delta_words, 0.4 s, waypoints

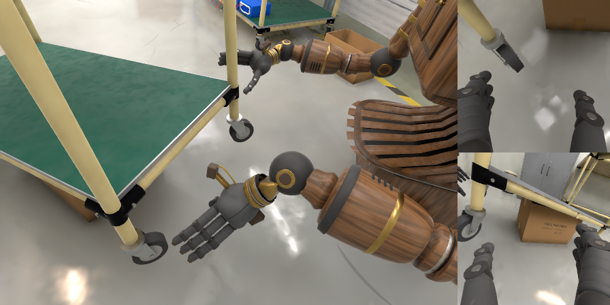R 50 477 842, -81 13 -58, -58 -38 72, 126, tips 0 -75 145, 23 74 147, 0 74 147, -23 74 147. L -27 523 290, -67 74 -1, 33 31 89, 126, tips 0 76 145, 23 -74 147, 0 -74 147, -23 -74 147. Camera 743, 4 72 69, 100 -6 0

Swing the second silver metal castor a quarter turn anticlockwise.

R down 1 L left 24 down 52 near 2 ccw 1
